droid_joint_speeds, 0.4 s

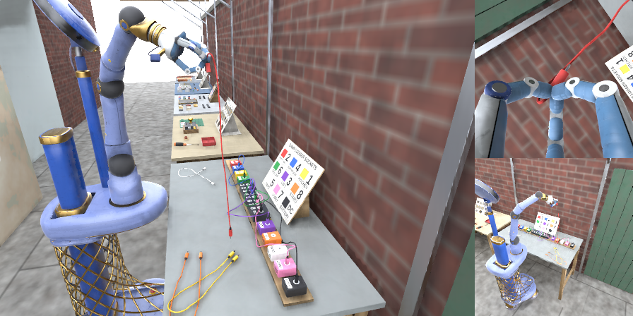R joints 76 1 20 56 30 68 -150, 423 -338 1564, 81 -37 -47, 13 88 -47, 0, tips 0 -10 133, 6 2 131, -5 7 135. Torso joints 577. Base. Camera 344 -1199 1618, 17 91 -38, 98 -19 -2

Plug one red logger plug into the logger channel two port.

[0.00, 0.00, 0.00, 0.00, 0.00, 0.00, 0.00, 1.00, 0.000, 0.000, 0.000, 0.000, 0.000, 0.000, 0.000, 0.000, 0.000, 0.000, 0.000, 0.000, 0.000]
